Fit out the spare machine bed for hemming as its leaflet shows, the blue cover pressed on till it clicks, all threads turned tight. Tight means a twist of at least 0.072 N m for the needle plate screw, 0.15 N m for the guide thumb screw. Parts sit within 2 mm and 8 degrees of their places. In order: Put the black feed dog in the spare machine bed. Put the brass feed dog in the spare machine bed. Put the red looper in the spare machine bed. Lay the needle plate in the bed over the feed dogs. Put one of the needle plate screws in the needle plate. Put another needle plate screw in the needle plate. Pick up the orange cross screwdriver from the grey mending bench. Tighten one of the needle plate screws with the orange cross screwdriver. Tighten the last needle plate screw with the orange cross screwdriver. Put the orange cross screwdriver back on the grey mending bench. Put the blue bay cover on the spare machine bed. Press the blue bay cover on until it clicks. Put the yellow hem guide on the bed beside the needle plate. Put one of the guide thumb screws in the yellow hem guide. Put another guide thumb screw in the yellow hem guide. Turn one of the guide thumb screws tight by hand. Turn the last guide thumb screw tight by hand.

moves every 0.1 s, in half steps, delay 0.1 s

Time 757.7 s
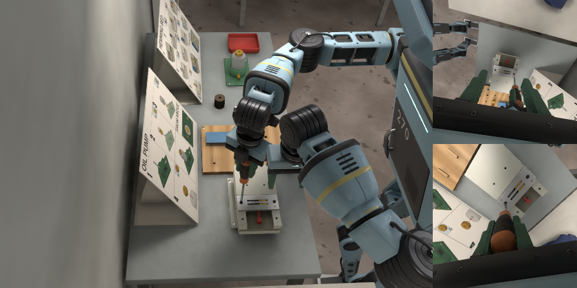C548 R525743446500600501576501435029e563690513 L544710412499600509400500495060e587676346

hold
hold
hold
hold
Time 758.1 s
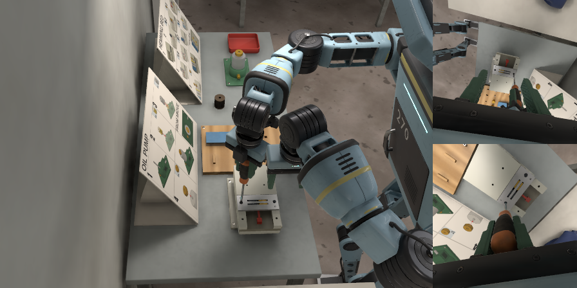C548 R524743446500600501579500438029e563691512 L544710413499600509400500495060e587676346

R500500500500518500500
R500500500500536500500e500494502
R504500498500542502500
R504500498500540502500
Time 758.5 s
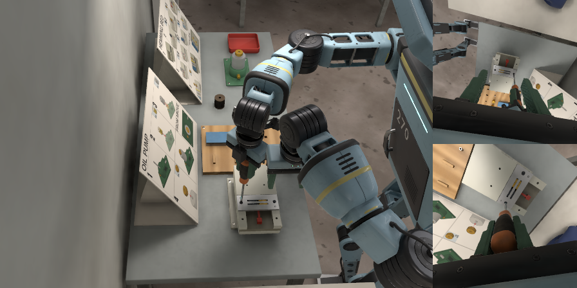C548 R524743446500600501570501429029e563690513 L544710413499600509400500495060e587676346

R500500500500526500500
R498500500
hold
R498500500500502500500
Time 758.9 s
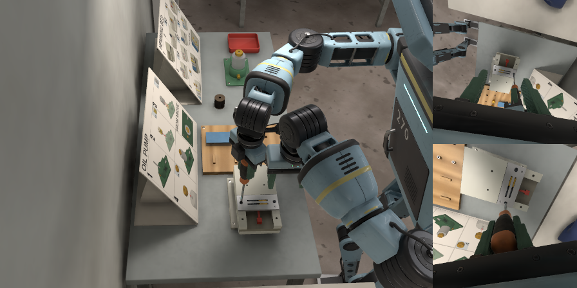C548 R525743446500600501555501417029e563690513 L544709412499600509400500495060e587676346

hold
hold
R502488500500502502500
R502478500
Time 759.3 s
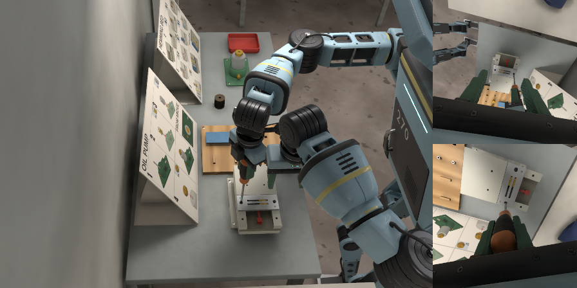C548 R525743446500600501555501417029e563690512 L544709413499600509400500495060e587676346

R502470500 L502500500
R506464500500494500500
R516482502500454500500
R522502502500410500500e498498514
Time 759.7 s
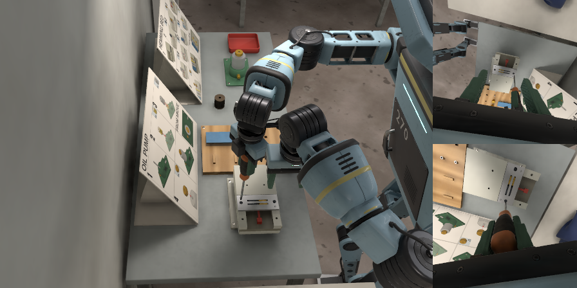C548 R525738446499600501556501417029e563688513 L544709413499600509400499495060e587676346

R524502502500392500500e498496518
R532498500500390500500e500500518
R538500500500388500500e498504518
R538498500500388500500e500502518
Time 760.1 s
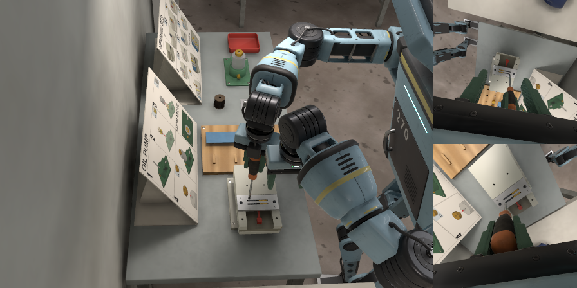C548 R531738446499600500597501477029e563688517 L544710412499600509400500495060e587676346

R538502502500388500500e500504516
R536500502500388500500e500502516
R536502502500388500500e500502512
R534502502500388500500e498504510
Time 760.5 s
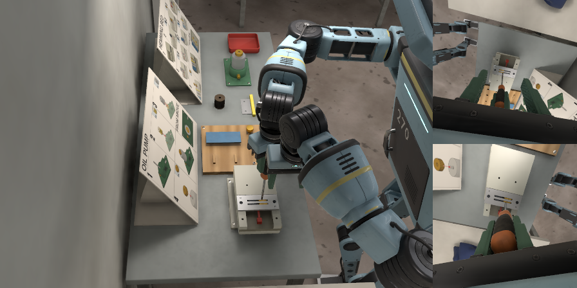C548 R539738446499600500581501558029e563688520 L544710412499600509400500495060e587676346

R532496500500388502500e500502508
R526500500500388500500e500504504
R518500500500388500500e500502502
R514504500500390500500e500504502
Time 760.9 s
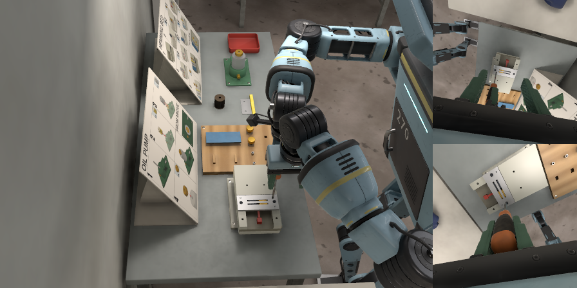C548 R546738446500600500510500600029e563689522 L544710412499600509400500495060e587676346

R510506500500388502500e500506502
R504506500500396502500e500506500
R502506500500434500500
R500502500
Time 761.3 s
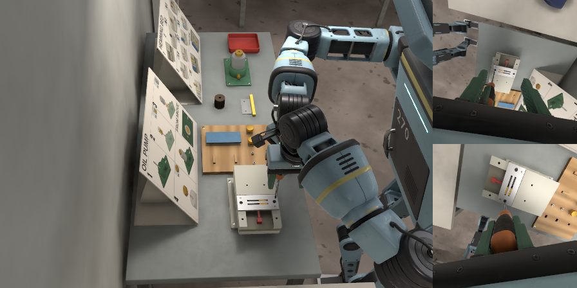C548 R548739446500600500434500575029e563690522 L544710412499600509400500495060e587676346

hold
R500500500500500500500
hold
hold
R498500496
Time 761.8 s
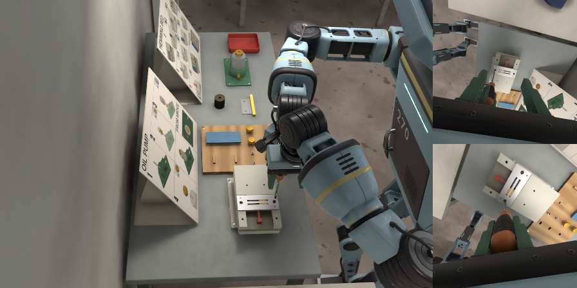C548 R548740446500600500426500568029e563690522 L544710412499600509400500495060e587676346

R498502494
R500512496
R498522498500508500500
R498518502500548500500
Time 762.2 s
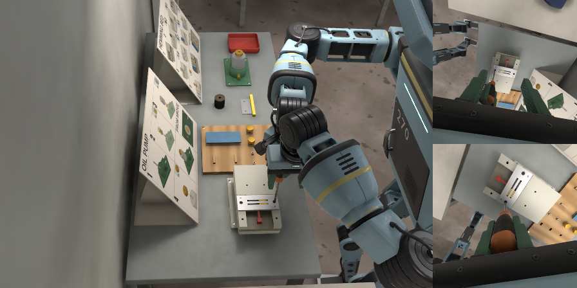C548 R548741445500600500427500568029e563691521 L544710412499600509400500495060e587676346

R498508502500592500500
R498508502500610500500e500500506
R496508504500614498500e500498508
R498508508498614498500e500502510
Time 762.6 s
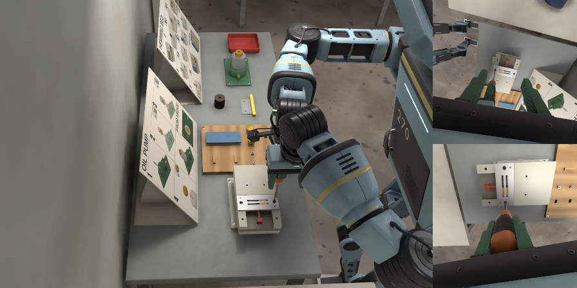C548 R547742446500600500485500599029e563692522 L544710413499600509400500495060e587676346

R502508508498618500500e500506510
R502510504500616500500e500504506
R502510504500616498500e498504504
R502510504500616498500e498504504
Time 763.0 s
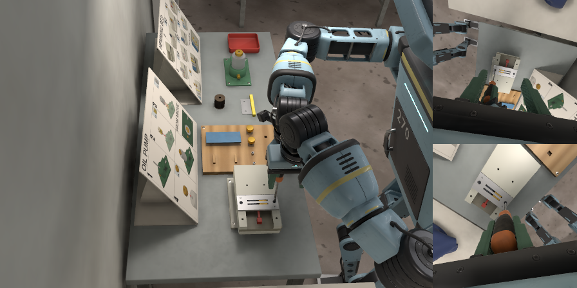C548 R547742447500600500557501582029e563691523 L544710413499600509400500495060e587676346

R502508504500616498500e500504504
R502508502500614498500e500504504
R504508502500616498500e500504504
R506508500500616500500e500504502
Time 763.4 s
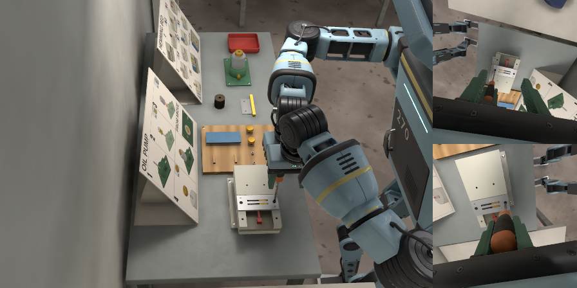C548 R548742448500600500600500509029e563691524 L544710413499600509400500495060e587676346

R504508500500616498500e500502502
R504508498500614498500e500502500
R504508498500616498500e500504500
R506508496500616500500e500504498
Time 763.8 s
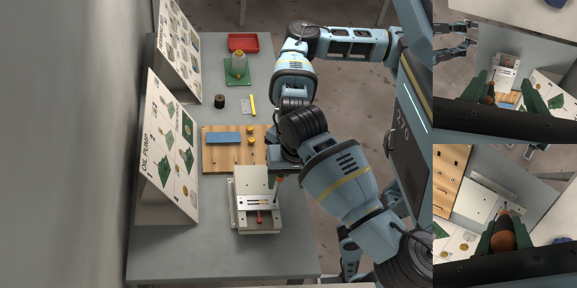C548 R549742448500600500572500430029e563691524 L544710413499600509400500495060e587676346

R502508496500616498500e500504498
R500508494500614498500e500504496
R500508498498616498500e500504498
R500508494500616500500e500504498
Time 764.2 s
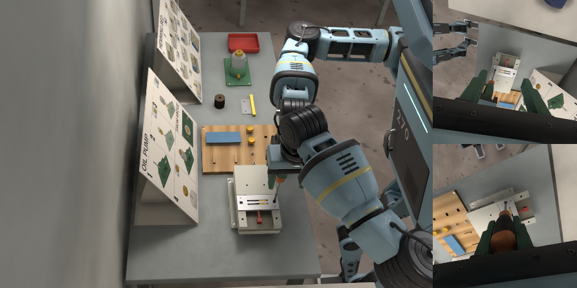C548 R550742446500600501482501402029e563691523 L544710412499600509400500495060e587676346

R498508496500606498500e500504496
R498508496500568498500e500504498
R500508502498524500500
R502508502
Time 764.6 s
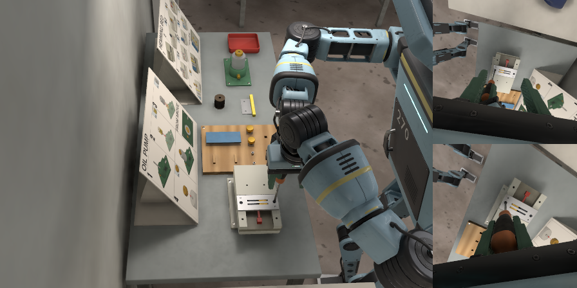C548 R549742446500600501428500431029e563691522 L544710412499600509400500495060e587676346

hold
R500506500
R498498498502500498500
R502490494504492500500
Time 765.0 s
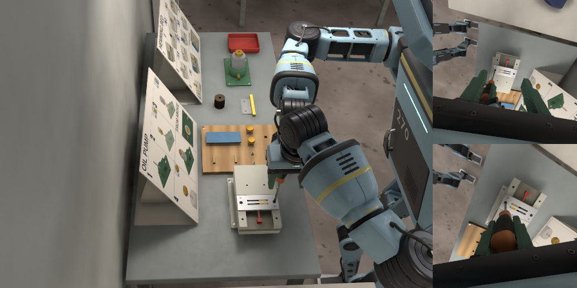C548 R549742446500600500428500431029e563691523 L544710412499600509400500495060e587676346

R502488496504452500500
R502492502502408500500
R500500506500390498500e500500508
R498500506500386498500
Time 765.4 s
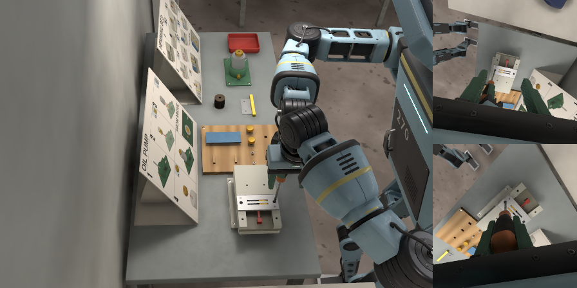C548 R550741446500600502466502406029e563690521 L544710412499600509400500495060e587676346

R500500506500388500500
R500500506500386500500e502500506
R496500506500386498500
R494500504500384498500
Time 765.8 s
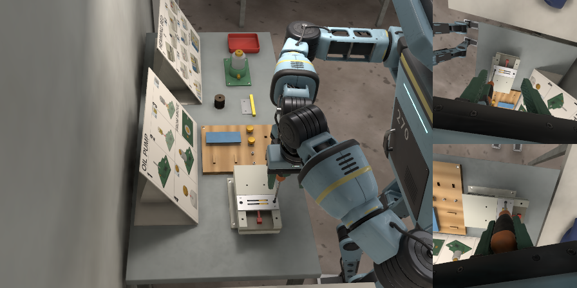C548 R549741447500600501550501413029e563691523 L544709412499600509400500495060e587676346

R496502502500386500500e498500500
R494500500500386500500
R496498500500386500500
R496498500500386500500e500498498
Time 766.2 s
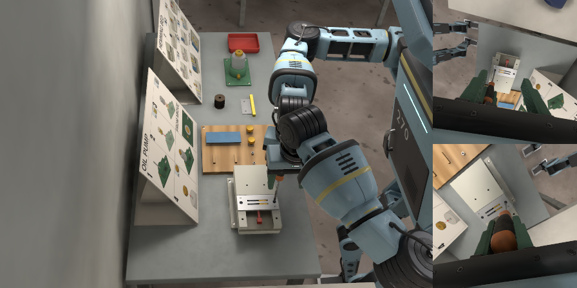C548 R548741447500600501598500481029e563691523 L544710412499600509400500495060e587676346

R494500498500384500500
R496502496500384500500
R498502496500386500500e500500496
R496500496500386500500
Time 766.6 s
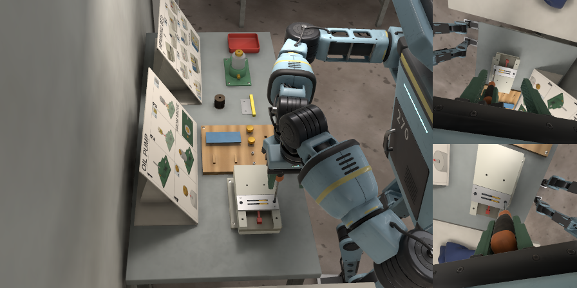C548 R547741447500600501577499563029e563691522 L544710412499600509400500495060e587676346

R498498496500386500500
R500500494500384500500e500498494
R500500494500386500500
R502500496500386500500
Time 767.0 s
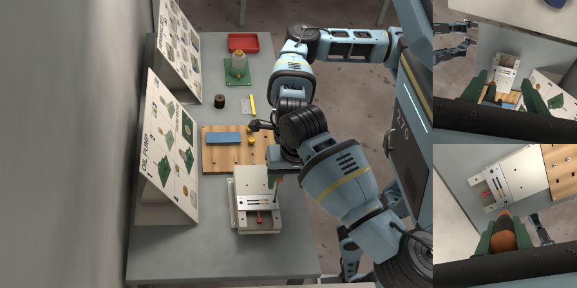C548 R547741446500600501502499600029e563691521 L544710412499600509400500495060e587676346

R504500496500386500500
R504500496500392500500e500496496
R500500498500434498500
R502500500500478500500
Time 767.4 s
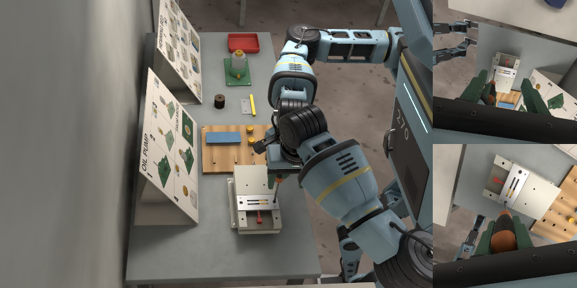C548 R548741445500600501429499571029e563691520 L544710412499600509400500495060e587676346

R502500500500496500500
hold
hold
R498508500
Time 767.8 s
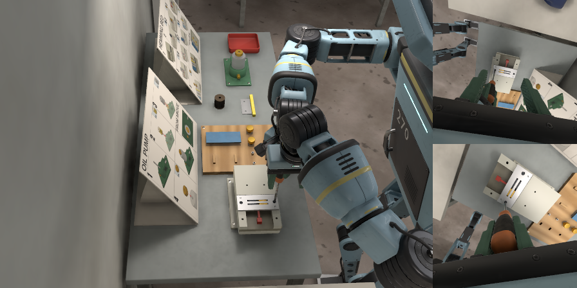C548 R548741445500600501427499568029e563691520 L544710412499600509400500495060e587676346

R498516500500508500500
R498512502500548500500
R496506504500590500500
R496506504500610500500
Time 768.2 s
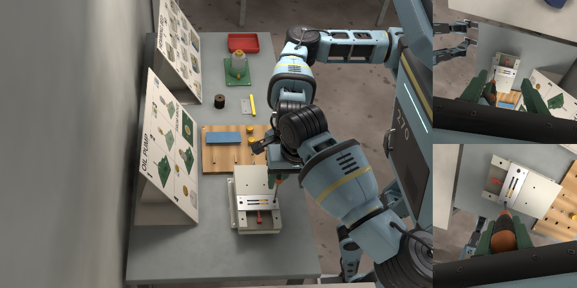C548 R547742445500600501445499584029e563692520 L544710412499600509400500495060e587676346

R500506504500616502500e500500506
R500506506500616502500
R498506506500616500500
R500506506500618500500e500502508
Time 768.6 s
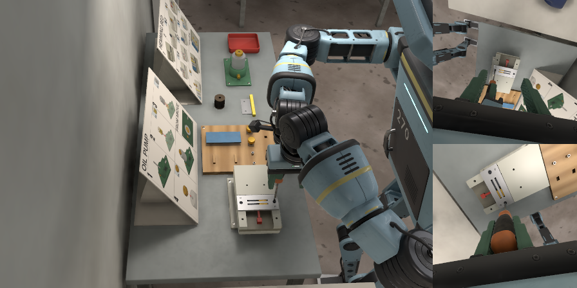C548 R547742446500600501528499596029e563692521 L544710412499600509400500495060e587676346

R504506504500616502500
R504506504500616502500
R502506504500616500500e500502506
R502506502500616500500
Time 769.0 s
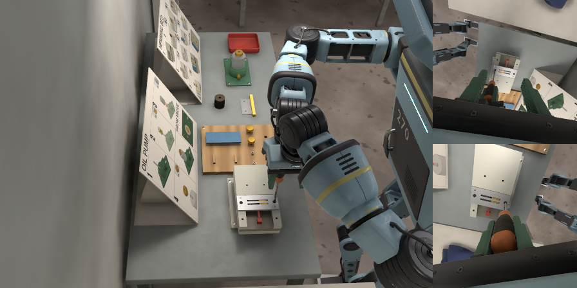C548 R548743447500600501592500540029e563693522 L544710412499600509400500495060e587676346

R506506502500616502500
R506506500500616502500e500502504
R504506500500616500500
R504506498500616500500
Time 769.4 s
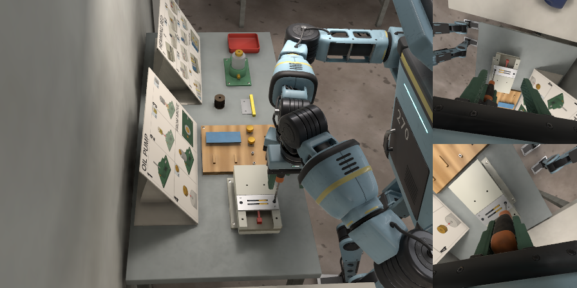C548 R549743447500600501590501456029e563693523 L544710413499600509400500495060e587676346

R502506498500616500500e500502498
R502506496500616500500
R504506496500616502500
R502506496500616502500e500502496
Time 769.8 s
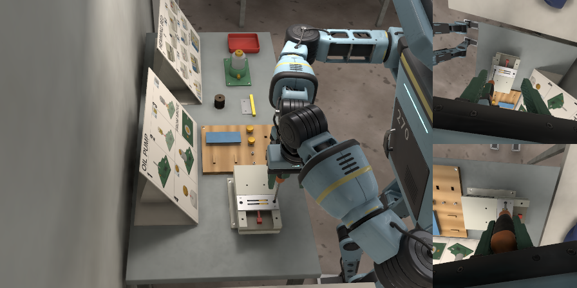C548 R549743446500600502524501403029e563693522 L544710412499600509400500495060e587676346

R498506496500614500500
R498506496500616500500
R500506496500610502500e500500496
R498506498500568500500
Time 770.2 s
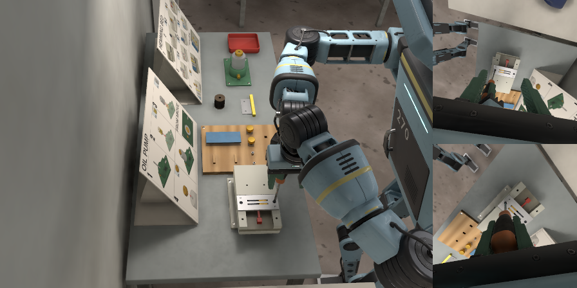C548 R550743445500600502443501418029e563693521 L544710412499600509400500495060e587676346

R500506500500524500500
R500506500500506500500
hold
hold
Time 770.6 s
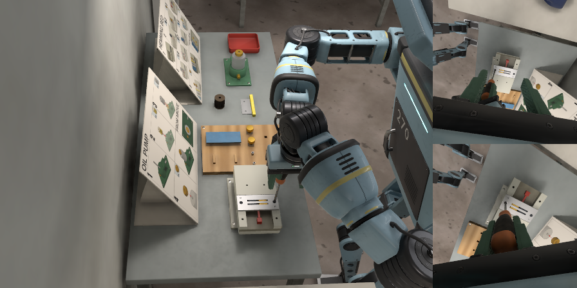C548 R549743445500600502427501431029e563693521 L544710412499600509400500495060e587676346

R500496500
R500488500500492500500
R502488502500452500500
R504494506500408500500
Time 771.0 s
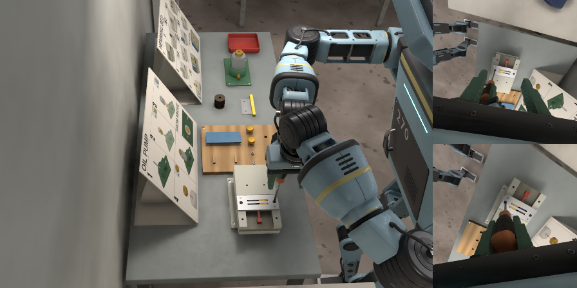C548 R549741445500600502432501426029e563692521 L544710412499600509400500495060e587676346

R500500506500390498500e500498506
R498500506500388498500
R500500506500386500500
R498500506500386500500
